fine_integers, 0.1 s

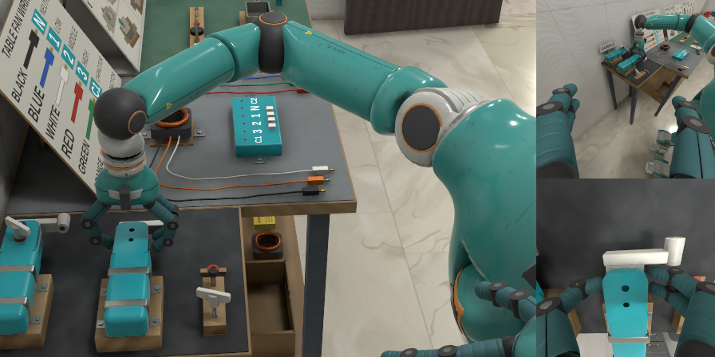R 457 -453 46, 1 -1 -100, -92 39 -2, 56, tips 0 -36 134, 12 36 136, -12 36 136. L 330 107 328, 32 -83 -46, -94 -34 -5, 126, tips 0 75 145, 12 -74 147, -12 -74 147. Base. Camera 726 516 907, -37 -71 -60, -89 46 0
45748,-45319,4629,-17349,26084,-212,5567,0,-3632,13413,1151,3645,13574,-1152,3643,13572,33025,10675,32779,18511,-13444,11760,12610,0,7515,14544,1151,-7404,14655,-1152,-7404,14655,0,0,0

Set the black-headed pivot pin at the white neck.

45705,-45185,6229,-17353,26078,-221,5685,0,-3738,13539,1152,3698,13646,-1152,3696,13644,33015,10682,32786,18509,-13444,11762,12610,0,7515,14544,1152,-7404,14655,-1152,-7404,14655,1,0,0
